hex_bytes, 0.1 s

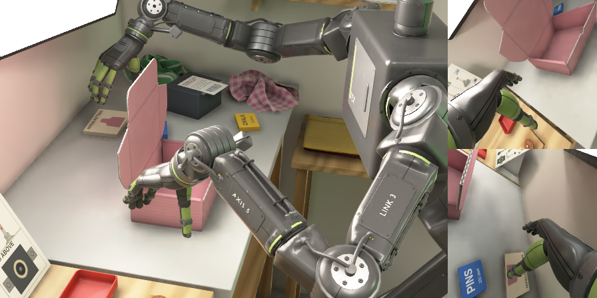R -230 731 1582, -9 100 -2, -64 -7 -76, 96, tips 15 -12 123, 21 106 124, 4 106 125, -13 107 122, -28 102 103. L -84 735 1073, -8 100 1, 70 7 -71, 96, tips 15 12 123, 21 -106 124, 4 -106 125, -13 -107 122, -28 -104 102. Base. Camera 856, 1 48 87, 100 -3 0

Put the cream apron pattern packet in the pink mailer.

78A7CB8458168019AC0008008008008008008008008008008008008008008008007FA7FD804800800800000800800800800800800800800800800800800800800800800800800
